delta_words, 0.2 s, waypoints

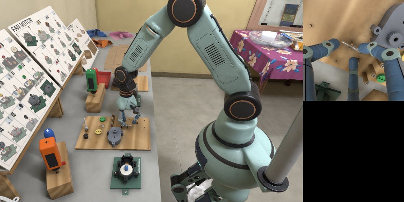R -74 631 666, 1 99 -10, -100 0 -5, 33, tips 0 -35 146, 16 9 146, -17 9 146. Base. Camera 671, 5 60 80, 100 -8 0

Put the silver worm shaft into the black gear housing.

R right 1 down 10 close 1t500500501i500500500m500500500
